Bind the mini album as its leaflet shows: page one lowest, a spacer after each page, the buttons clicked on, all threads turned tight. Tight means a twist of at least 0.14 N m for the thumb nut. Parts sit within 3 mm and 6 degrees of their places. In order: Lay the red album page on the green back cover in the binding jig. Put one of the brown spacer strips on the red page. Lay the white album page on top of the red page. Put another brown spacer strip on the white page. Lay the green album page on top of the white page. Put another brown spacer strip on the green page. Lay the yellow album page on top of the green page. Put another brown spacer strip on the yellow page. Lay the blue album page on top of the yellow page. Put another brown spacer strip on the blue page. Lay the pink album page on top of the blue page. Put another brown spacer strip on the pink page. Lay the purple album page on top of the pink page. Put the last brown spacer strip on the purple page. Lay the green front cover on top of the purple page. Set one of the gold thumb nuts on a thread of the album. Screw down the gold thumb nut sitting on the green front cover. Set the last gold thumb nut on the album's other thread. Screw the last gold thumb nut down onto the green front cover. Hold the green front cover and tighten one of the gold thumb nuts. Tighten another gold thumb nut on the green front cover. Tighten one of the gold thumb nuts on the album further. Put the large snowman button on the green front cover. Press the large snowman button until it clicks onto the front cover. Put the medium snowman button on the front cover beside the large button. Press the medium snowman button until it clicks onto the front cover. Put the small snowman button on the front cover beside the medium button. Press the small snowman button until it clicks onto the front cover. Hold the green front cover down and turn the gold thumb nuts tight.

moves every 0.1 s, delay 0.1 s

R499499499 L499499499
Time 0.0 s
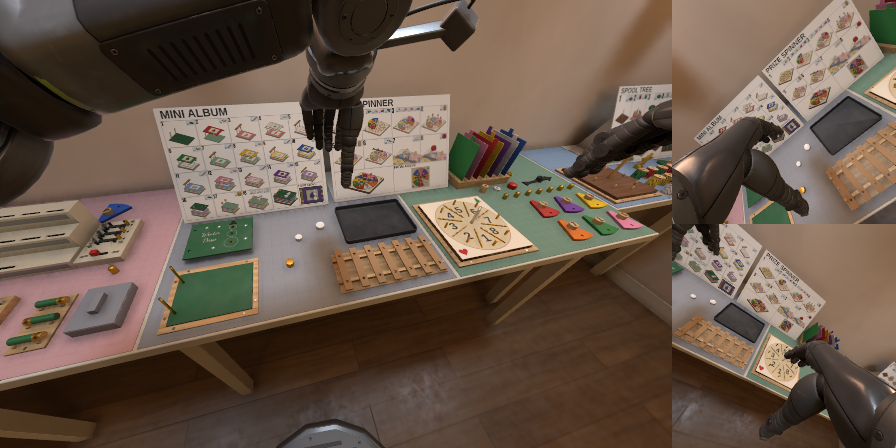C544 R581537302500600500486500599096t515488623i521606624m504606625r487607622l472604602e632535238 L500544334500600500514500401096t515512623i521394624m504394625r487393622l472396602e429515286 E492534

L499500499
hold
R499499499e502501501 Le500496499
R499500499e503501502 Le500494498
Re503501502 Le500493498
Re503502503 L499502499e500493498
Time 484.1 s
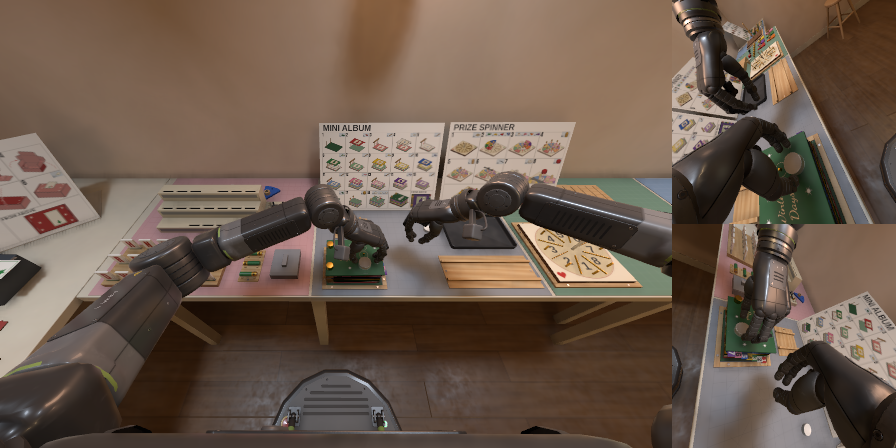C548 R551618342500600500418500557008t515535624i524559625m506559625r490540566l478539559e624556274 L518628333500600500402500483042t514482624i524425625m507425626r490459565l478460559e423591304 E500547

R500499499 L512502500
L502502499
L498503499
L498504499
L498506499
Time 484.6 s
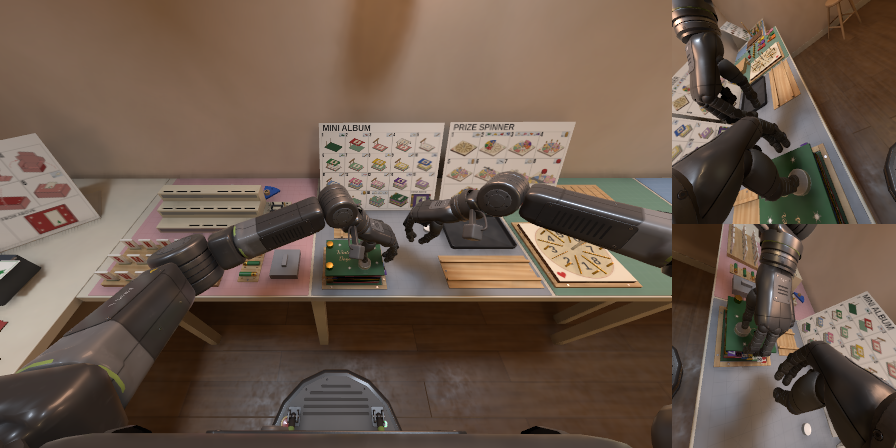C548 R551618342500600500418500557008t515535624i524559625m506559625r490540566l478539559e624556274 L524629334500600500402500483042t515482624i524425625m507425626r490460566l479461560e428592305 E500547

L499506499
Lt501500500
L498504499
L498501499
L498498499
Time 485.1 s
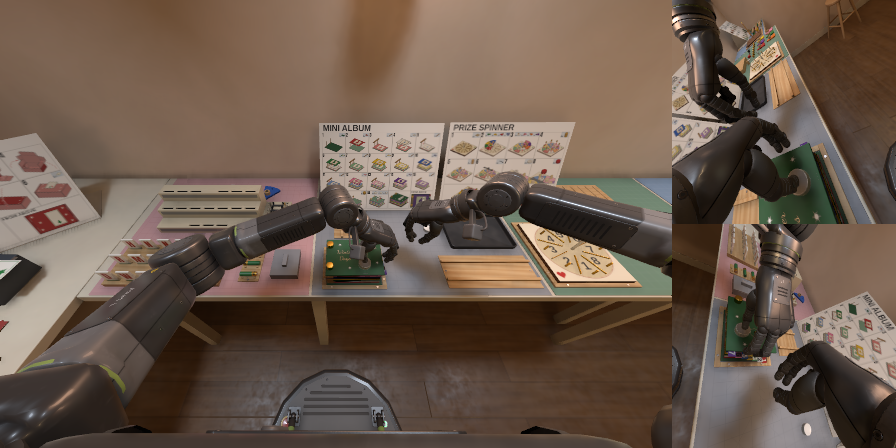C548 R551618342500600500418500557008t515535624i524559625m506559625r490540566l478539559e624556274 L524629334499600500402499483042t515482624i524425625m507425626r490460566l479461560e428592305 E500547

L498495499t501500501
L492494498
L479496496
L477501496
L487506497
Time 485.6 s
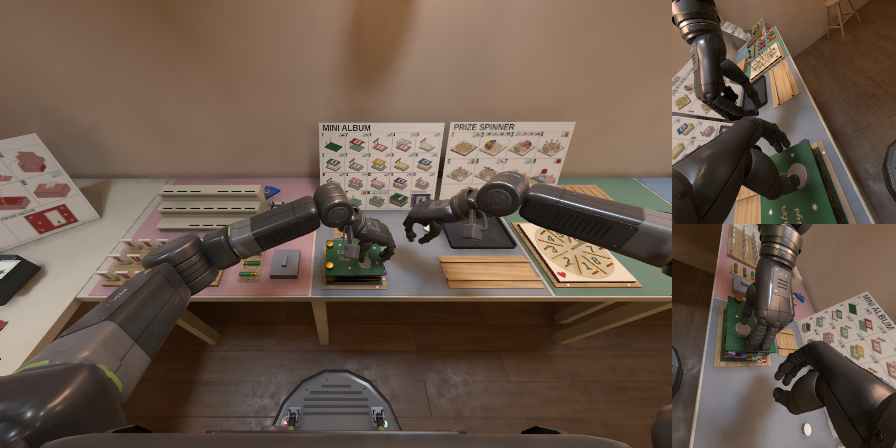C548 R551618342500600500418500557008t515535624i524559625m506559625r490540566l478539559e624556274 L520628333500600500402500482042t515482625i524425625m507425626r490460566l479461560e424591304 E500547

L497508498
L500508499
L500505499
hold
hold
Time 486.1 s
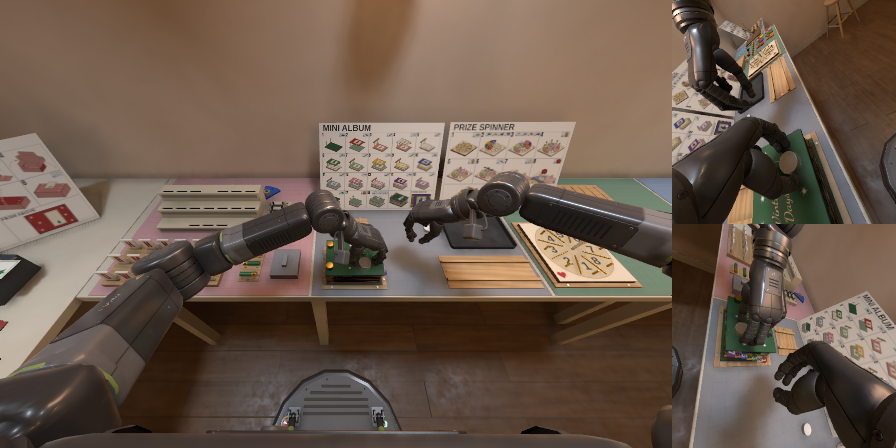C548 R551618342500600500418500557008t515535624i524559625m506559625r490540566l478539559e624556274 L517632333500600500402500483042t515482625i524425625m507425625r490460566l479461560e422593302 E500547

hold
hold
L499499500t500497500i500502500m500502500
Lt500493500i500505500m500505500
Li500505500m500505500
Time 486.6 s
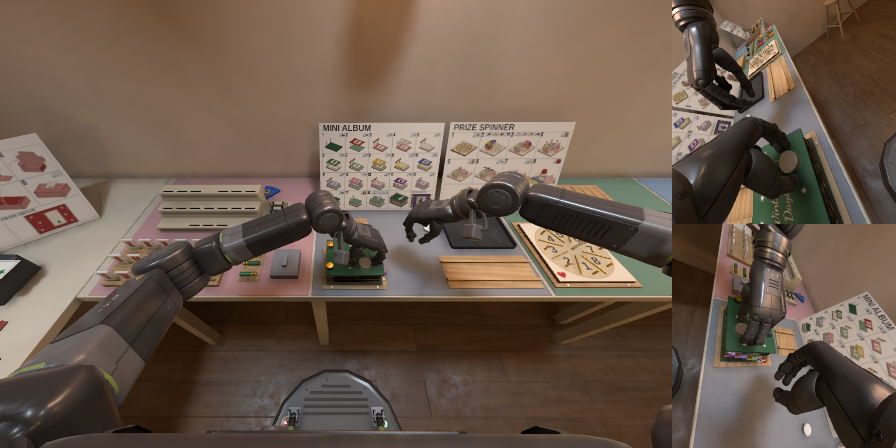C548 R551618342500600500418500557008t515535624i524559625m506559625r490540566l478539559e624556274 L517632333500600500402500483040t515480625i524426625m507426625r490460566l479461560e422593302 E500547

Lt500494500i500505500m500505500
Lt500499499i500505500m500505500
Li500505500m500505500
Li500501500m500503500
Lt500495499i499501499m500500499r500500499l500500499
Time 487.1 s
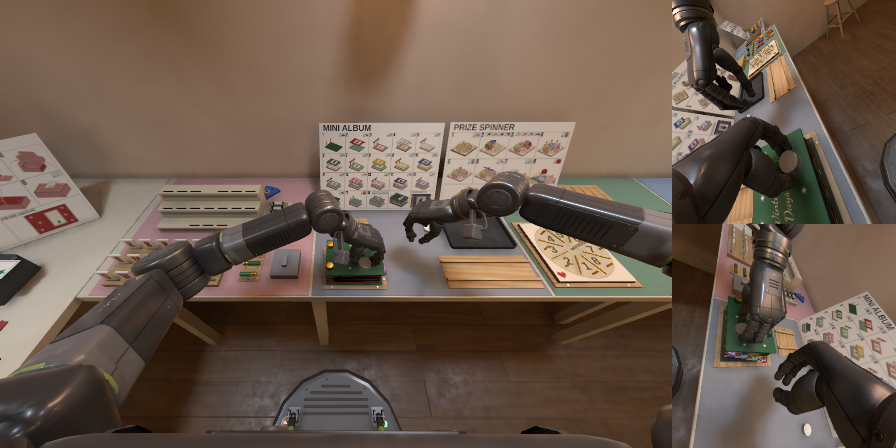C548 R551618342500600500418500557008t515535624i524559625m506559625r490540566l478539559e624556274 L517632333500600500402500483030t515477624i524432626m507433626r490460566l479461560e422593302 E500547

Lr500499498l500499498
hold
Li500501500
Lm500501500r500500499l500500499
hold
L500498499
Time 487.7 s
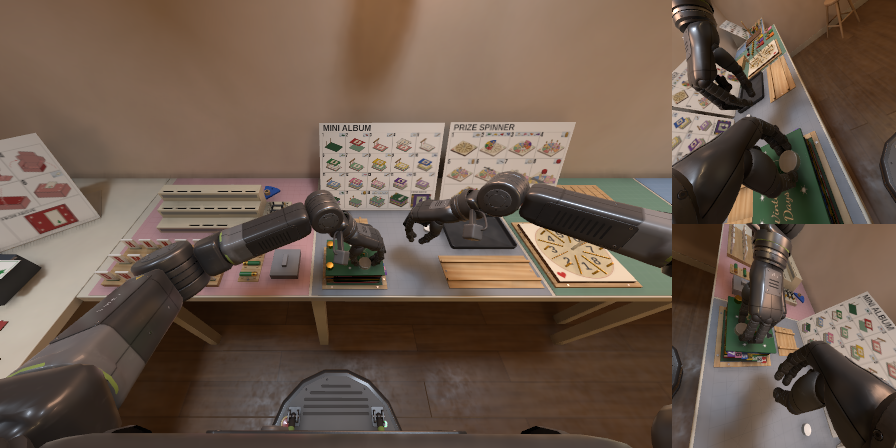C548 R551618342500600500418500557008t515535624i524559625m506559625r490540566l478539559e624556274 L517632333500600500402500483030t515476624i524431625m507432625r490459564l479460557e422593302 E500547

L499497499
L499496499
L499495499
L500494499e499495503
L499493499
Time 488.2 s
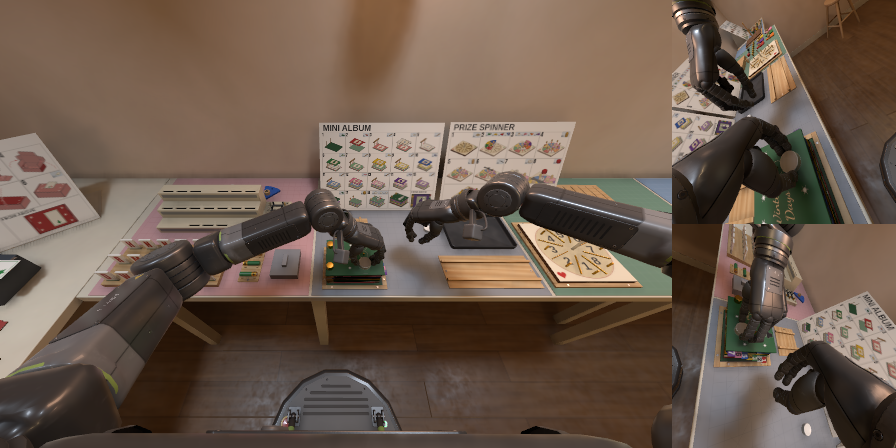C548 R551618342500600500418500557008t515535624i524559625m506559625r490540566l478539559e624556274 L517630333500600500402500482029t515476624i524431625m507432625r490459563l479460557e422593302 E500547

L499492499
L499490499
L499488499
L499486499t500499501i500503500m500504500r500500503l500500502
L499490499t499498501i500504500m500505500
